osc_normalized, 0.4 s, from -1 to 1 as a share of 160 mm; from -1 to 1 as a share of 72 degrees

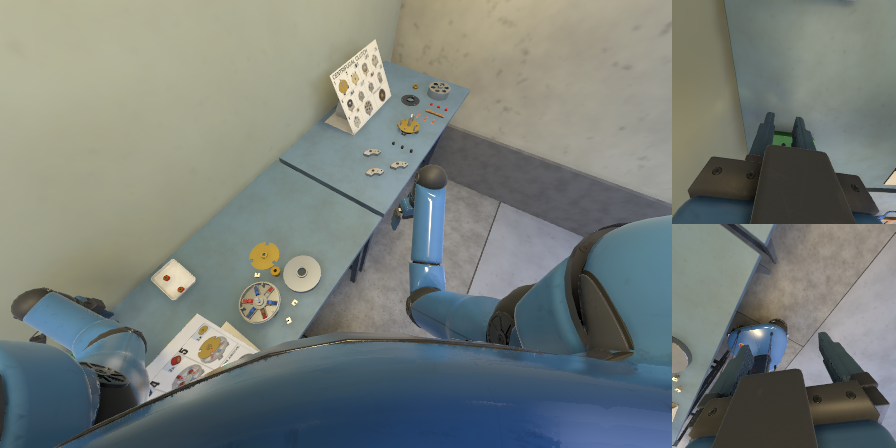R 475 -324 179, 0 0 -100, 0 -100 0, 94. L 348 676 64, 0 1 -100, -79 -61 -1, 28. Base. Camera 97 -11 895, 50 -8 -86, -17 -99 0

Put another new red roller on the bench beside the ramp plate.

[0.000, 0.000, 0.000, 0.000, 0.000, 0.000, -1.00, 0.500, -0.439, -0.012, -0.128, -0.111, 0.102, 0.41, 0.000, 0.000, 0.000]
